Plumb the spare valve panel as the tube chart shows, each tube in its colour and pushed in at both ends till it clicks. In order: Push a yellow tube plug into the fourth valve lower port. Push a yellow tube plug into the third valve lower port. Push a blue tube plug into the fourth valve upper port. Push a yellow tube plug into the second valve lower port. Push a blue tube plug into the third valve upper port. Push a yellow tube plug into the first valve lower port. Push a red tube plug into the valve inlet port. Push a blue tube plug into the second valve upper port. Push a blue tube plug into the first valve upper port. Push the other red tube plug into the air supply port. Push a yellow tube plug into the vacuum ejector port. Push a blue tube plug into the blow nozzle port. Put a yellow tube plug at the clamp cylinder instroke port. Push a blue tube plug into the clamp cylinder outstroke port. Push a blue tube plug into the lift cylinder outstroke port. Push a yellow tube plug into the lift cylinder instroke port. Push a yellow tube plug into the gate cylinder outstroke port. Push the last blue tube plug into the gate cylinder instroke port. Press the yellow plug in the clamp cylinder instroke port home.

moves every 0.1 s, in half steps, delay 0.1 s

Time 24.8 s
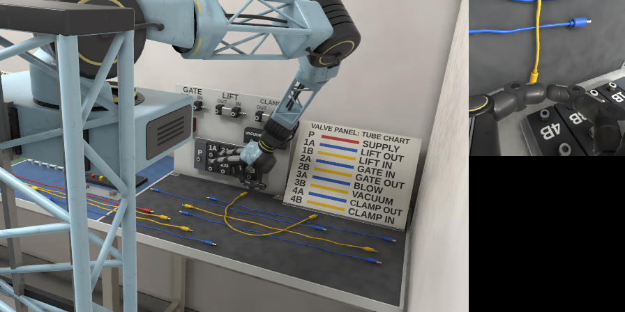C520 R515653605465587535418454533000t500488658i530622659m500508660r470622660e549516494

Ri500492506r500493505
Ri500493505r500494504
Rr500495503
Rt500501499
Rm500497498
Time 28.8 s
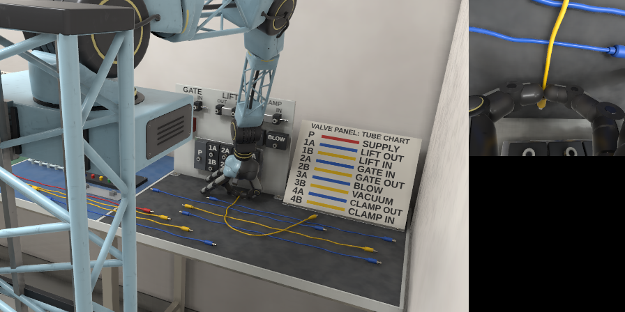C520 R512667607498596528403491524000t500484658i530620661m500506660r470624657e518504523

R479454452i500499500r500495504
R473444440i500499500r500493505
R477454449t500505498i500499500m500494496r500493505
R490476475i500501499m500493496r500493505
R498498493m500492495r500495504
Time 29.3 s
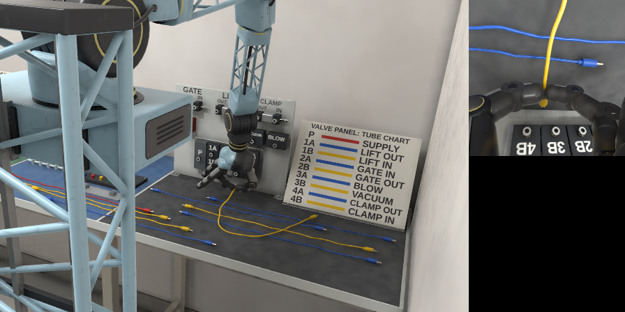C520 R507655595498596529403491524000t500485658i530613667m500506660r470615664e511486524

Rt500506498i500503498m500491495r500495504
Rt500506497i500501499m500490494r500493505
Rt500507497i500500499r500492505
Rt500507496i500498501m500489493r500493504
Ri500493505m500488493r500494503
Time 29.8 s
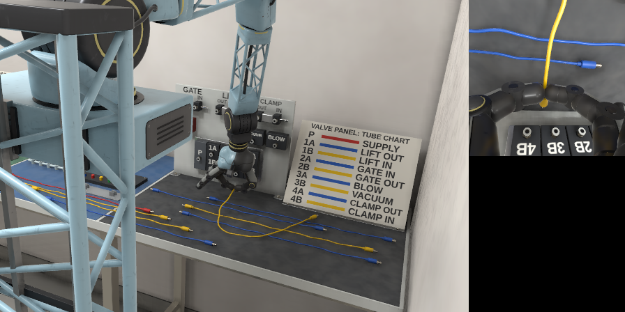C520 R507656595498596528403491524000t500486658i530612667m500506661r470605671e511486523

Rt500507496i500492505r500494503
R499494494505504503500i500492505r500494503
R501488486511508507500i500496502r500494503
R510484486520514509500i500496502
R519484498526520511500t500509495m500485491
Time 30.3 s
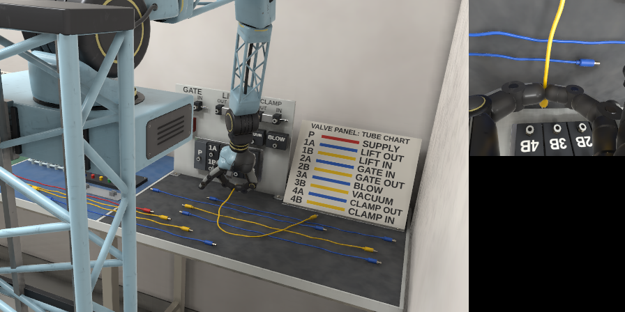C520 R508654594496594533405487527000t500486658i530603673m500506661r470596676e511484523

R525492516523518508500t500510494i500496502m500484489
R525500531513510505500t500511494m500483489r500500499
R516506527m500482488r500502499
R509502514t500512493
Rt500511494i500498500m500483489r500501500
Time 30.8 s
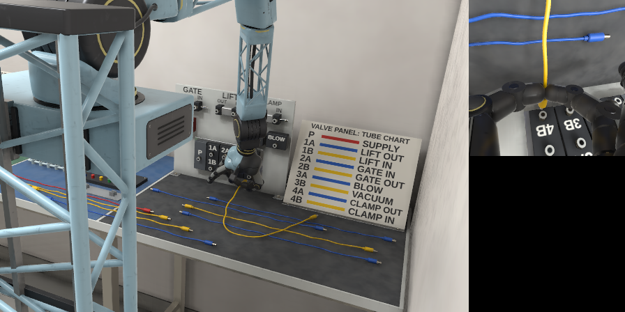C520 R513653598495589545409477535000t500486658i530599675m500506661r470596675e509484524

R498500501500500498500t500508496i500497501m500487493r500497501
Ri500497501
R500500500i500498501
Ri500499500m500488492r500501500
Ri500501500r500502499
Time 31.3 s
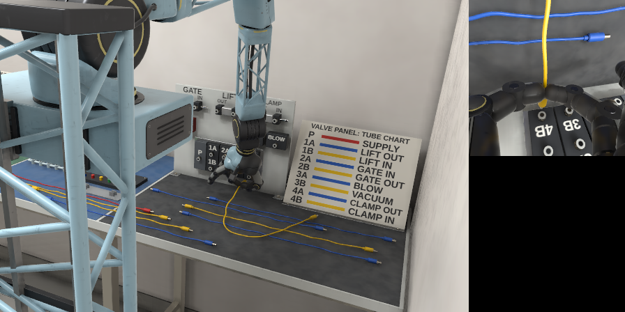C520 R512653599496589546409478534000t500486659i530595676m500506661r470594676e508484525

Rm500487492
Ri500501500
R503498505498496501500i500499500
R507494512493490502500i500498500r500499501
R515490516493490502500t500510494m500485490
R516490518495492503500i500501500r500500501
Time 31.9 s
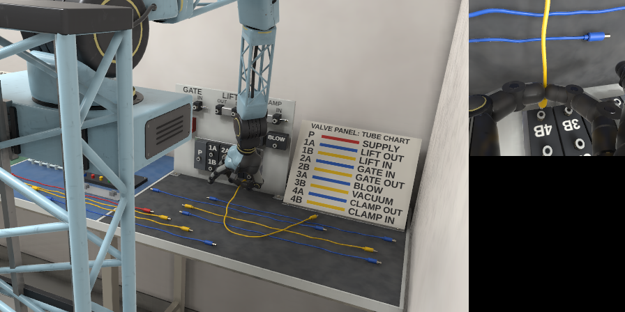C520 R513653600494590543408478532000t500486659i530595676m500506661r470596675e514485521

R510494519t500507495i500505498m500489493r500504498
R508500516t500505497i500509496m500493496r500509495
R505502514i500512493r500512493
R503502511i500511493r500512493
R502500509i500508495
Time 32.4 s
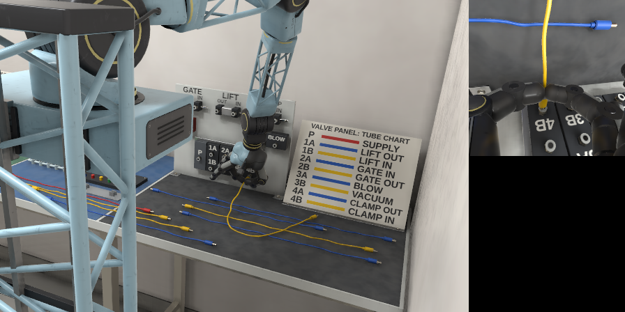C520 R516652604492591541407478529000t500486659i530603672m500506661r470603672e527491514

Ri500503498m500491495r500503498e512510493
R504496507t500506496i500500501r500499500
Rm500490494
Rt500507496m500489494
Ri500499500m500488493
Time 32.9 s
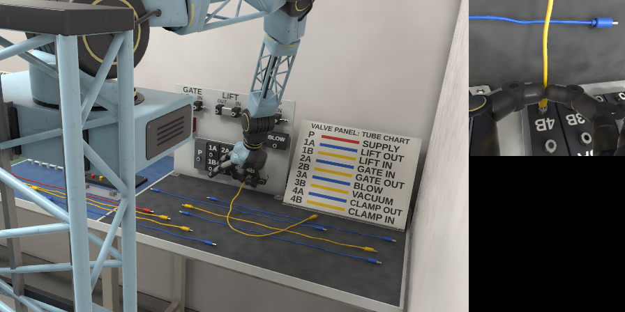C520 R516652604491591541407478529000t500486659i530610668m500506661r470609668e529492512

Rt500508495i500501499r500501500
R501500504i500500499m500487492
R499500498t500509495m500486492
R494500490t500509494i500499501m500485491r500499501
R492500482t500510494i500499501r500498501
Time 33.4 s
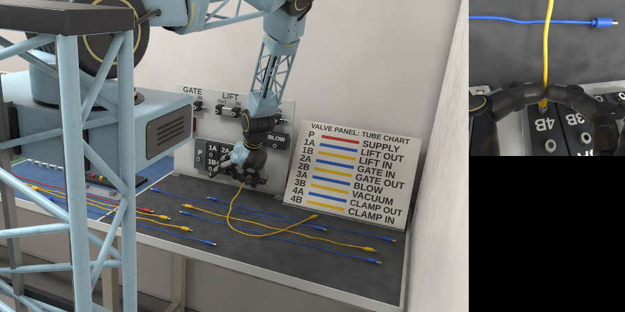C520 R516652604491591541407478529000t500486659i530609668m500506661r470610668e529492513

R491500477i500496503m500484490r500496503
R490502475t500509494i500493504m500486491r500492504
R489502477i500492504r500492505
R494500484i500493504r500493504
R498500493i500493504r500493503
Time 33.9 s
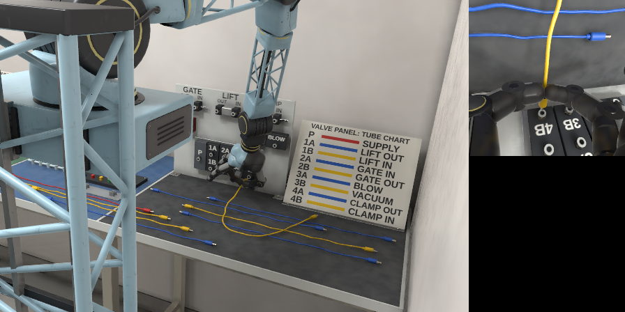C520 R513652599491591541407478529000t500486659i530603672m500506661r470602673e522487516

Ri500494503r500496502
Rr500496501
R499500504498500500500
R503498515491500502500e551530469
R508496525489500503500e572550456
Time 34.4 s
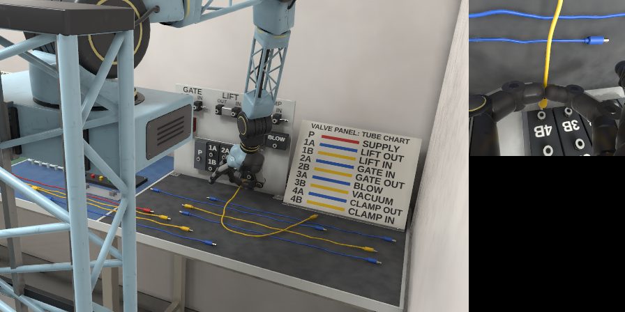C520 R513652598491591541407478529000t500486659i530595676m500506661r470595676e522486517

R515496524491500504500t500510494m500485491e561544459
R509496521t500511493m500483489e534534479
R504500517t500510494i500499500m500484490r500499501e517522490
R503504513t500509495m500486492e509520496
R506502510e504512499
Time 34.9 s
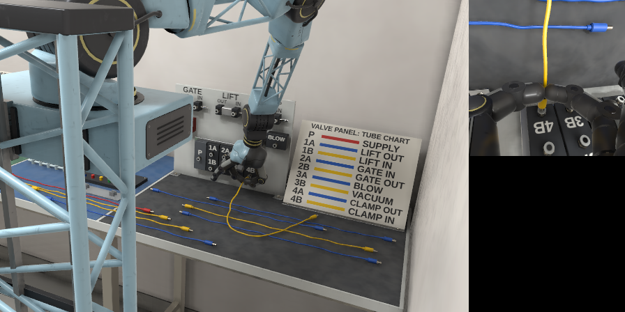C520 R515652604490593535407478530000t500486659i530595676m500506661r470594676e533495510

R504498507e502504499
R502496507r500501500e502502499
R502498507t500510494i500501500m500484490e502504499
Rt500512493m500482488e500502500
Rt500513491m500480486
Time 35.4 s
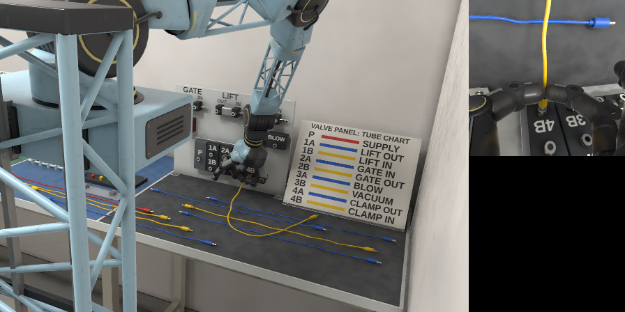C520 R516652605490593535407478531000t500486659i530594676m500506661r470595676e534497509

Rt500515490m500478484
Rt500516489m500475482
R503500505t500517489m500474481
R505498512
R508496516
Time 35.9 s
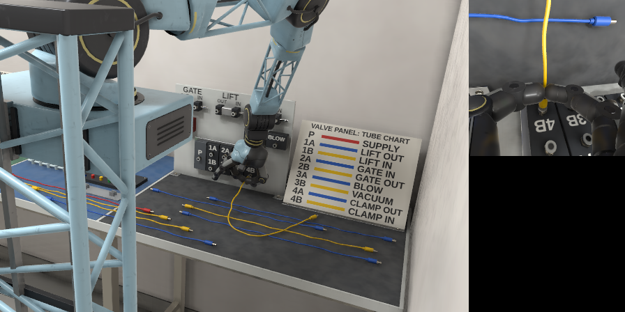C520 R516652606490593535407478531000t500486659i530595676m500506661r470595677e534497509

R509496521
R509496523t500515490m500476483
R507498520t500513492i500502499m500480486r500502499
R507496514t500510493i500505498m500483489r500505497
R503496505t500508495i500508496m500486492r500508496
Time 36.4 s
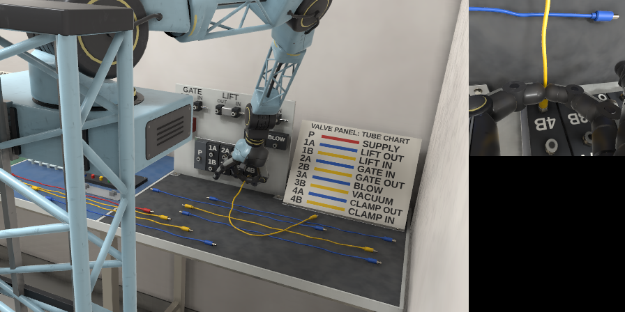C520 R516652607490593535407478531000t500486659i530595676m500506661r470595676e535499509

R499496498t500506496i500509495m500490494r500510495
R499496496500500500500t500505497i500511494m500492496r500511494
Rt500505497i500510494r500510494
Ri500508495m500492495r500508495
Rt500506496m500491494r500504497
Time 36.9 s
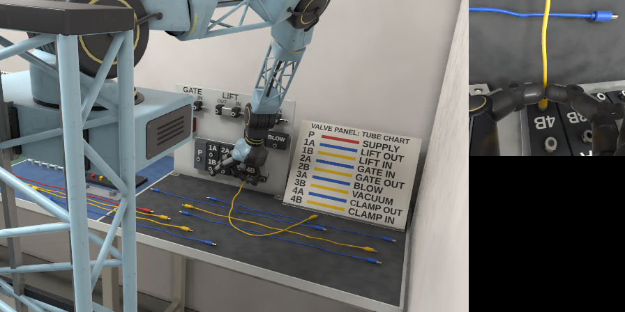C520 R516652607490593535407478531000t500486660i530609669m500506662r470609669e534498509

hold
Rt500502497i500504497m500497496r500504497
Rt500496499i500508493m500507498r500509493
Rt500492500i500510491m500513499r500511491
Rt500492499i500508493m500514499
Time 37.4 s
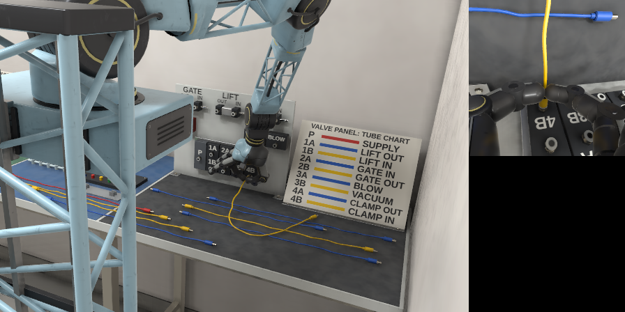C520 R516652607490593535407478531000t500485658i530616664m500508660r470617663e535498509

Rm500509500
Ri500502499m500503500
Rt500499500
hold
hold
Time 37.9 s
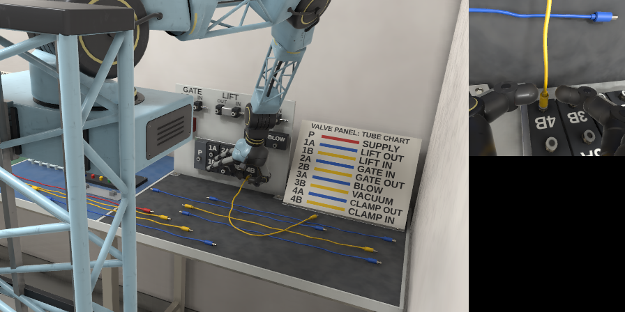C520 R516652607490593535407478531019t500477657i530625657m500520660r470624657e535498509

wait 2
R499498498
R493486486500496500500
R487470470500488500500
R483456459499470498500
R478452454497452497500
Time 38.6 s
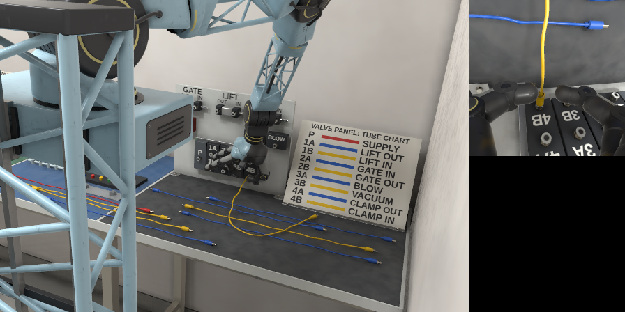C520 R514648603488593535406478525020t500477658i530625657m500520660r470624657e535494507

R471460452497440497500
R458470453499436498500
R444482458499436496500
R435490462499436496500
R431498463499434496500
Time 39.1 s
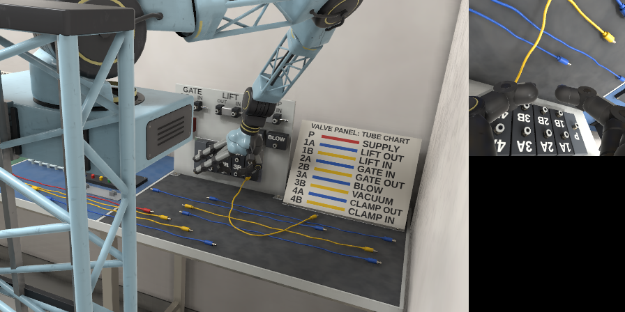C520 R504640591477594524405483475020t500477658i530625657m500520660r470625657e548495494

R431504461499436498500e512540493
R431504463500436498500e507534498
R432508465501436496500e498532508
R437514470501436496500
R445524474501436496500
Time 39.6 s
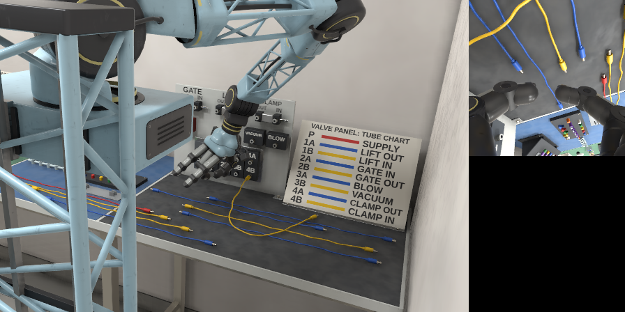C520 R487641581471595510433487427020t500477658i530625657m500520660r470625657e549502493

R458536477503438497500
R471542485503442497500
R483542492502452499500e490552516
R492534498502466499500
R500520498500484500500
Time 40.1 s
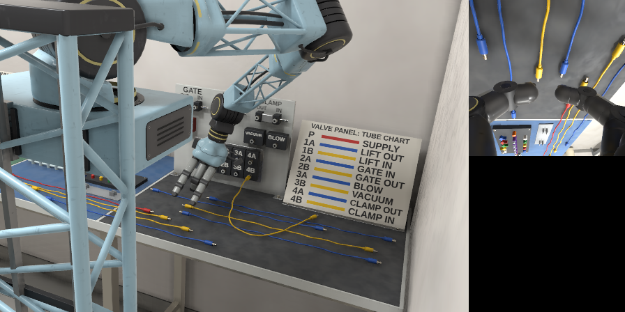C520 R478650577471596497477490403020t500477658i530625657m500520660r470625657e546513498

R500506498
R500500500500500500500
R500500500
R500500502500504500500t500503500m500498500
R493504504500516498500t500502499m500498499r500499501
R488510507500524498500t500506497i500496503m500492496r500495504
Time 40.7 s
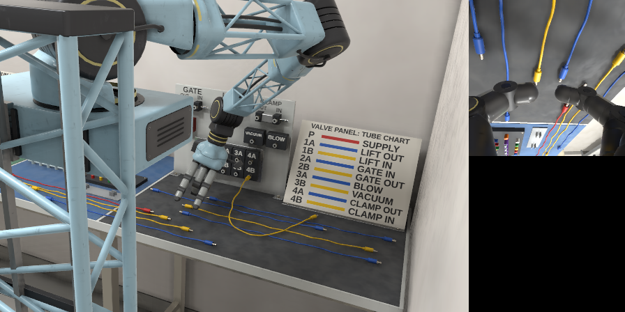C520 R478652577471596496480490402019t500478658i530625657m500520660r470625657e545516499

R488524507502522499500t500501500i500500499m500499500r500500501
R493536504502516500500t500504499i500497503m500494498r500497503
R498544501t500499501i500503498m500503502r500503498e495534505
R500546502500502500500t500499501e495540503
R500546500
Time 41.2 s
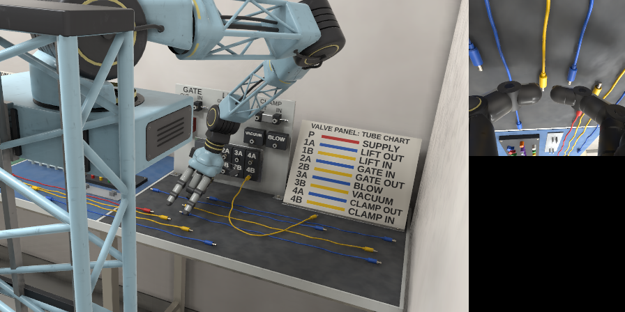C520 R476658579472596501465491407009t500482657i530623658m500514658r470623659e543518501

R500544500
R500534500
R500526498
R500512500
Ri500502498
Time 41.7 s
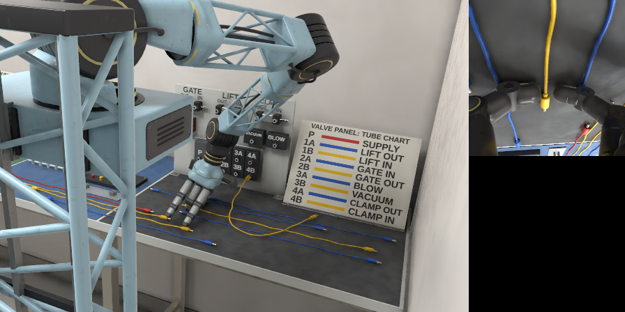C520 R476668579472596501466491407014t500481657i530625657m500518660r470625657e542526502

hold
Rt500499502m500499501
Rt500498502
Rt500500502i500499501
R500506498t500504501m500496500
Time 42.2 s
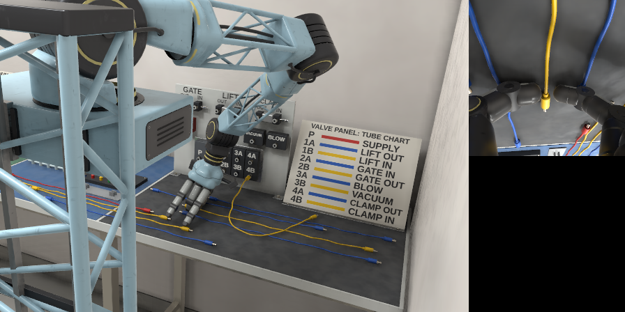C520 R476668579472596501466491407013t500481657i530626656m500518660r470625657e541526503

R500504498m500496500
Rm500496501
Rt500503501m500496501
Rt500503501m500496501
Rt500504500m500496500
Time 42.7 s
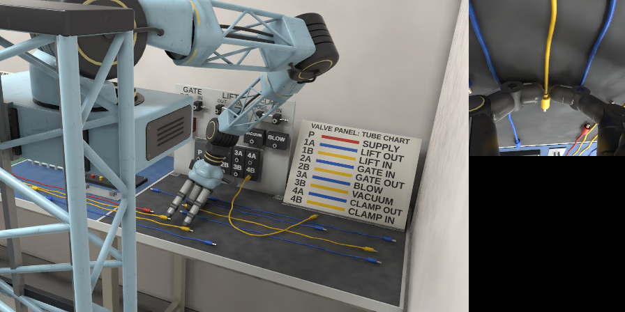C520 R476668579472596501466491407004t500485658i530625657m500512660r470625657e542525502

R499504498t500504500m500495500
Rm500495500
Rt500499500m500499499
Rt500506497i500497502m500489494r500498502
Rt500511493i500494505m500481487r500495505
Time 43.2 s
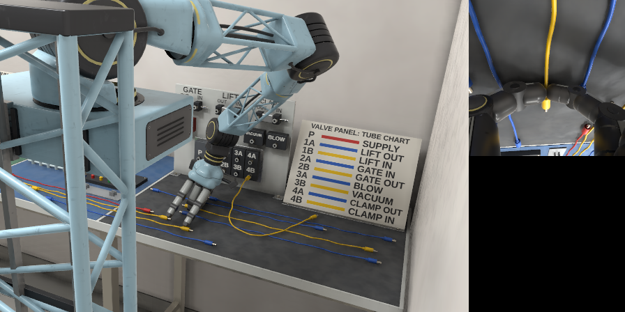C520 R477668579472596501466491407000t500487658i530625657m500509661r470625657e542525502

Rt500515491i500493506m500476483r500491507
Ri500492506r500492507
R498502500i500492506r500492506
R498494500t500515491i500492506r500492506
R500484500r500492505
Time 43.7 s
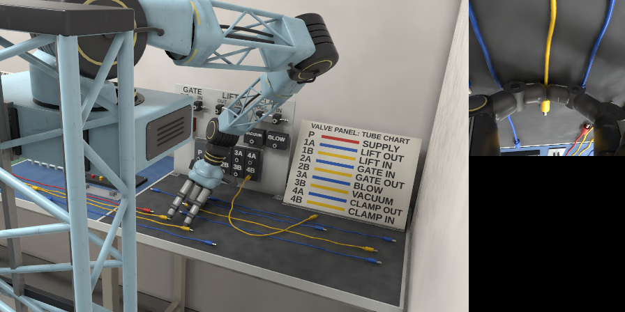C520 R476668579472596500466490407000t500488658i530621660m500507660r470615665e541526503

R500472500i500492506r500493505
R500460500t500512493i500492505m500481488r500493504
R498450500t500508495i500492505m500486491r500493504e514464487
R500446500t500507496i500492505m500488493r500498501
R500466498i500492505r500498501
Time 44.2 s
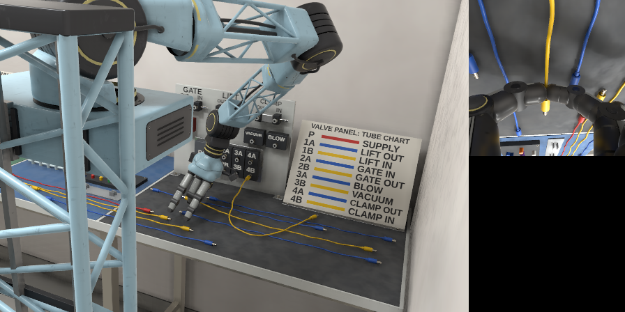C520 R476660579472596501465491407000t500488658i530609669m500508661r470602673e543519501

Ri500492505
R500500500t500508495i500491504m500486491
Ri500494503m500487492
Ri500495502r500499500
Ri500498501
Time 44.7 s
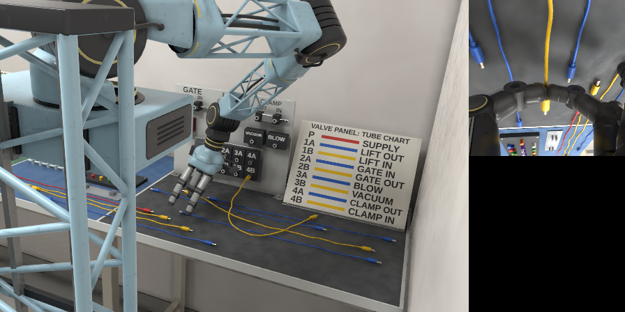C520 R476655578472596501466491407000t500488658i530596675m500508661r470601674e544516501

Rr500498501
Rr500497501
hold
Rr500497501
Rr500498501
R503498503500508500500
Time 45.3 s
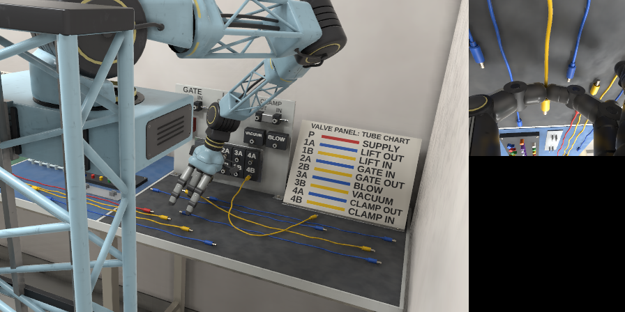C520 R476655578472596501466491407000t500488658i530595676m500508661r470596676e544516500

R509496506498522500500
R516494510496538499500r500499500
R521494513494550499500t500509495m500485491
R527494517494558499500t500511494m500483489e492466508
R526492519496560499500t500512493m500481487e492468508
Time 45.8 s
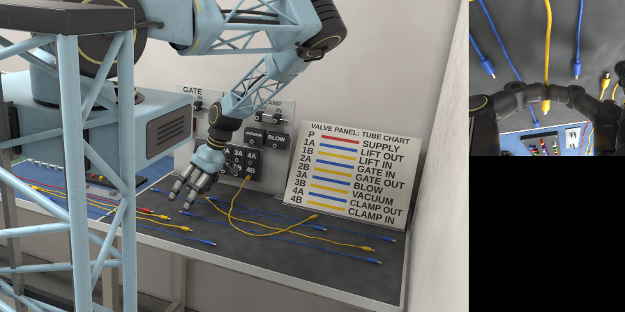C520 R479655580474596505444489418000t500488658i530595676m500508661r470594676e543512501

R526492519496558499500t500514491m500478485
R526492519494558499500t500515490m500476483
R526492519494558501500m500475482
R526492519494558501500
R526492519496558501500e477466517
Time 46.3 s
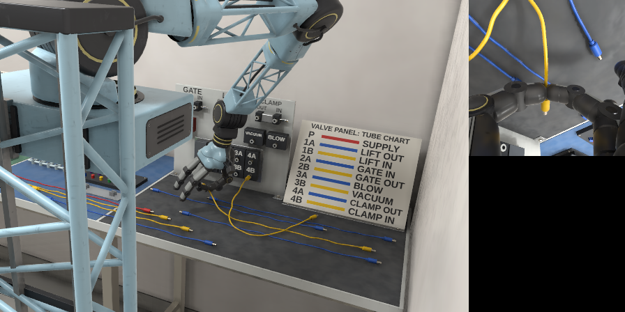C520 R486653585479597513411486457000t500488658i530595676m500507661r470594676e540503504

R528492519496558501500
R528494521495558503500
R530494528495558503500
R535500535495556503500
R538502548497554503500
